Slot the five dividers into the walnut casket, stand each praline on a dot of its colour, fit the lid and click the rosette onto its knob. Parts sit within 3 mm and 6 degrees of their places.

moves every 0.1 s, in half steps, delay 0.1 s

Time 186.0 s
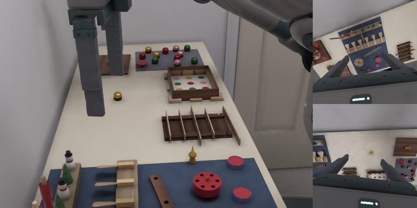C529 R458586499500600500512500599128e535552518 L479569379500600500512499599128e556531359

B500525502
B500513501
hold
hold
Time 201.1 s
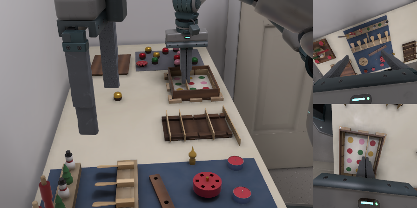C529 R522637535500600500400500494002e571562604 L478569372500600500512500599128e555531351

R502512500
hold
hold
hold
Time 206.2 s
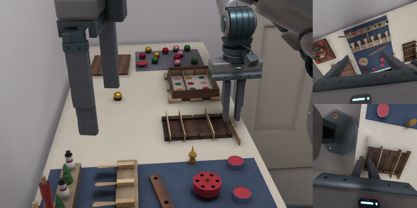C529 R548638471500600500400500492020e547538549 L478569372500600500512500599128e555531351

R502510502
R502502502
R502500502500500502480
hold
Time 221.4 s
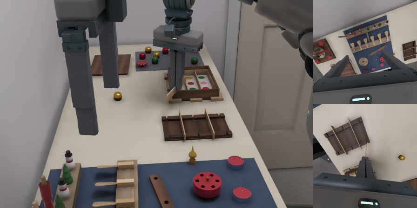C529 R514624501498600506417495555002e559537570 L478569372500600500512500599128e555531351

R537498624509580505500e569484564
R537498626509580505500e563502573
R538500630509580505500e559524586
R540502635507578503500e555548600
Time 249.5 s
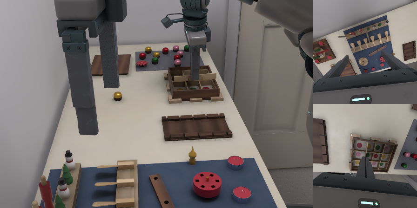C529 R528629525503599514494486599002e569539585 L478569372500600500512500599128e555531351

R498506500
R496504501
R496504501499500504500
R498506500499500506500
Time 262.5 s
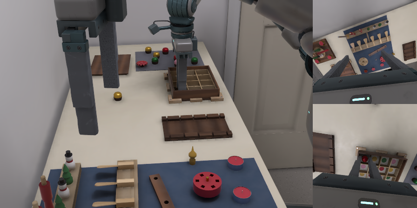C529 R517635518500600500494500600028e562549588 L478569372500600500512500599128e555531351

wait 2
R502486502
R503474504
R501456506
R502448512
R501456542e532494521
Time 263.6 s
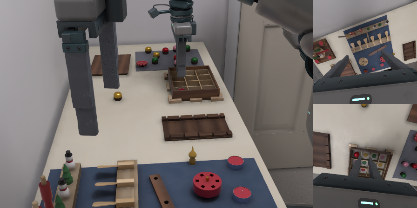C529 R517626531500600500494500600028e570549595 L478569372500600500512500599128e555531351

R504498647e571546573
R502498648
R504500647
R503504643
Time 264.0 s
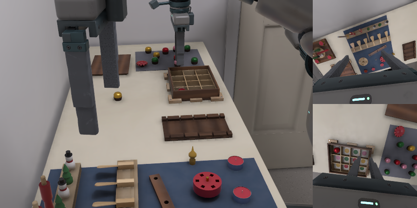C529 R517626555500600499494501600033e582557608 L478569372500600500512500599128e555531351

R504510635e554546546
R504522609
R501530579
R502532546
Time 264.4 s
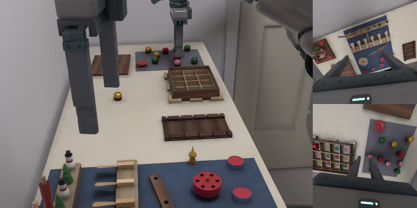C529 R518629577500600499494501600033e593567618 L478569372500600500512500599128e555531351

R501526520
R501514506
R502506500
hold
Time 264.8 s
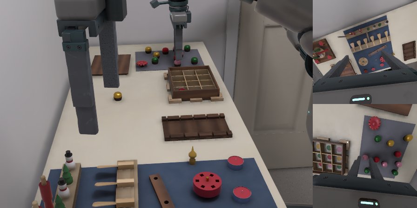C529 R518633580500600500494500600033e594569619 L478569372500600500512500599128e555531351

hold
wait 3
R500510500500500502494
R498522502
R498526502
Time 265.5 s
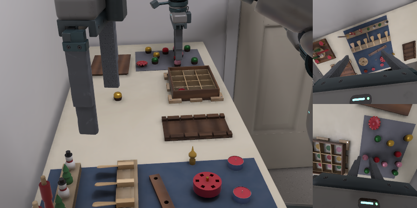C529 R518633580500600500494500600027e594569619 L478569372500600500512500599128e555531351

R498520502500500500500
hold
hold
hold
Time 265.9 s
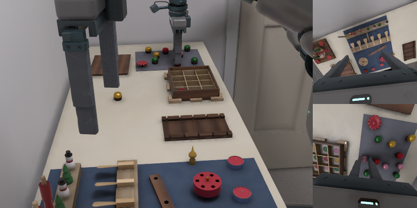C529 R517637581500600500494500600027e593571619 L478569372500600500512500599128e555531351

R502498498500500500497
hold
hold
R502498500
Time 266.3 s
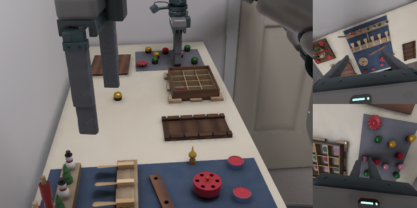C529 R517637581500600500494500600024e593571619 L478569372500600500512500599128e555531351

hold
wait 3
R502480500
R503462495
R506434477
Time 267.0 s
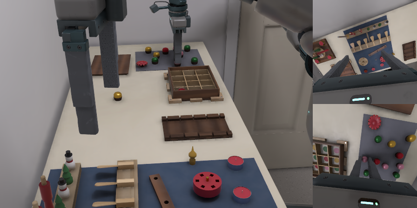C529 R517635581500600500494500600024e593570619 L478569372500600500512500599128e555531351

R510422452
R516430414
R521452383
R526476364e454448457
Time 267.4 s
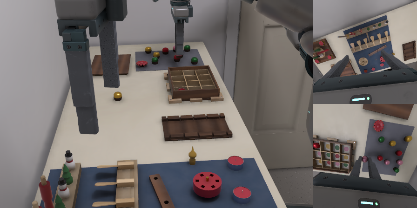C529 R519625572500600500494500600024e592566617 L478569372500600500512500599128e555531351

R527490356e449446450
R529496353e444444442
R529500353e439446437
R529502353e436446429
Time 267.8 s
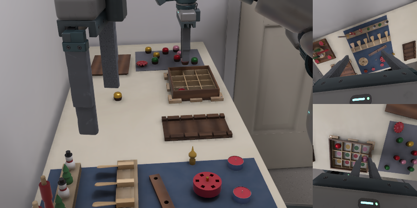C529 R523623549500600501494499600024e585557610 L478569372500600500512500599128e555531351

R527506356
R525522368
R523536391
R515548429
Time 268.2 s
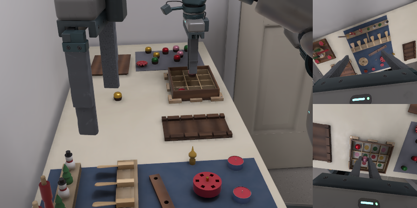C529 R527626524500600501494499600024e572547595 L478569372500600500512500599128e555531351

R508548464498500500500
R504544487
R503534495e485510496
R502524498
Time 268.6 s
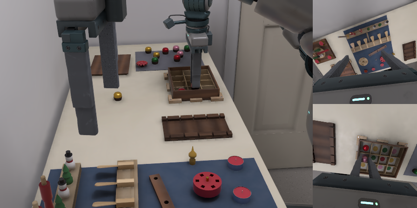C529 R528633519500600501494499600024e568548593 L478569372500600500512500599128e555531351

R501516496
R502508498
hold
hold
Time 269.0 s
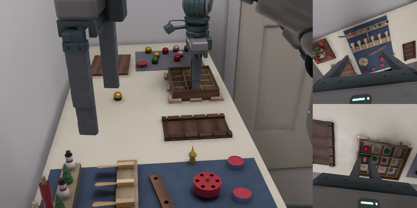C529 R528636519500600500494500600024e566549592 L478569372500600500512500599128e555531351

hold
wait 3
R502498500500500500503
hold
hold
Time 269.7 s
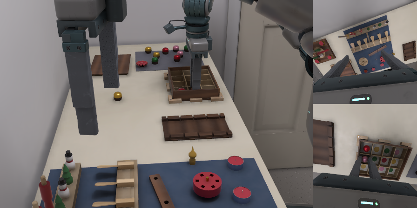C529 R528636519500600500494500600027e566549592 L478569372500600500512500599128e555531351

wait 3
R500488502
R501474504
R501456506
R497448507
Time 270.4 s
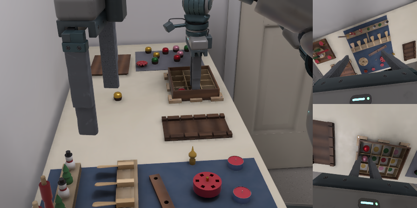C529 R528633519500600500494500600027e567549592 L478569372500600500512500599128e555531351

R466456504
R429470498e473496472
R392484494e448504456
R369494491500500500505e434512444
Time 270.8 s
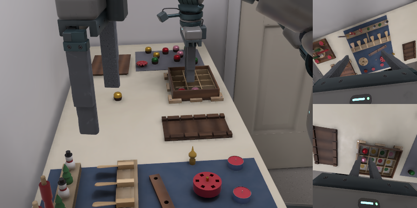C529 R521627519500600500494500600027e567547592 L478569372500600500512500599128e555531351

R359498491e425520439
R355498491e422524434
R353498492e422528430
R353500492e421532424
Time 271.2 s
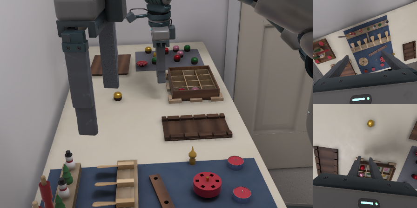C529 R495626518501600500494500600032e553550579 L478569372500600500512500599128e556531351

R357506493e422536420
R365512492
R392522494
R420532497
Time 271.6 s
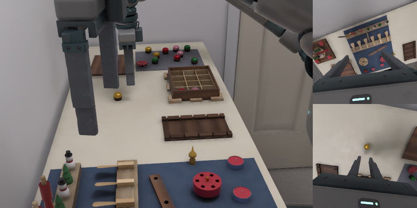C529 R473628516501600500494500600032e541557567 L478569372500600500512500599128e556531351

R455532499
R480528501
hold
hold
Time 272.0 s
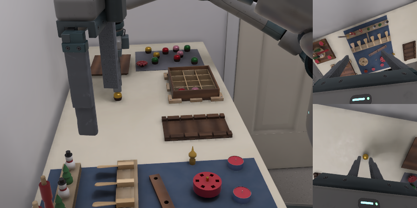C529 R467632516501600500494500600032e538560564 L478569372500600500512500599128e556531351

hold
hold
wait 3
R501514504500500500495
R499526506
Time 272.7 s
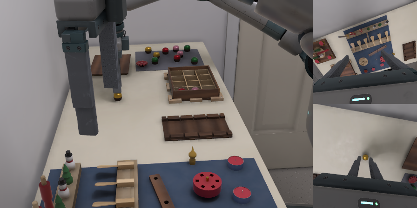C529 R467633516500600500494500600032e537561564 L478569372500600500512500599128e556531351

R499530506
R501522504
R502512502
hold
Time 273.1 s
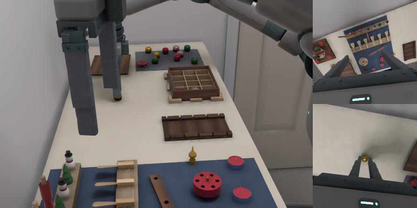C529 R466637517500600500494500600027e537563565 L478569372500600500512500599128e556531351

hold
R500498502500500500497
hold
hold
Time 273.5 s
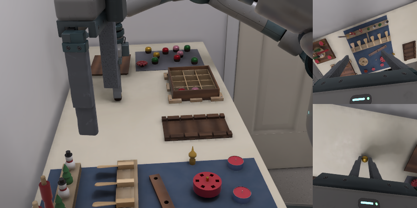C529 R467638517500600500494500600025e536563565 L478569372500600500512500599128e556531351

hold
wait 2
R502480502e503488491
R506462501
R522434500
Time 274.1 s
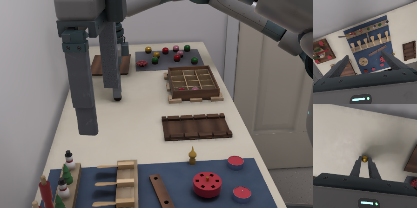C529 R466638517500600500494500600025e537563565 L478569372500600500512500599128e556531351

R549420502
R584428504
R615448507e565450560
R637472508500500500500e572456571
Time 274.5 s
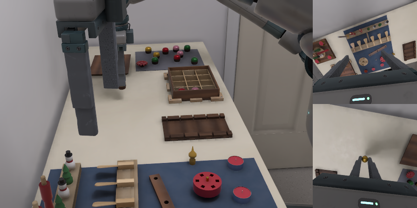C529 R472626517500600500494500600025e541556567 L478569372500600500512500599128e556531351

R645488509e575462573
R650496510e572474571
R650500510e570480566
R650500510e571482561
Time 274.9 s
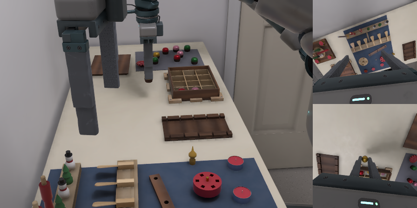C529 R498623518499600501494499600025e557548582 L478569372500600500512500599128e556531351

R649500508e570484557
R649502508e570486553
R647506508e565492548
R633522507e553498542
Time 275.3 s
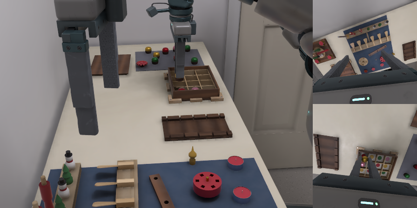C529 R518623519499600500494499600025e566546589 L478569372500600500512500599128e555531351

R610536506
R574548504
R539548502
R514542500
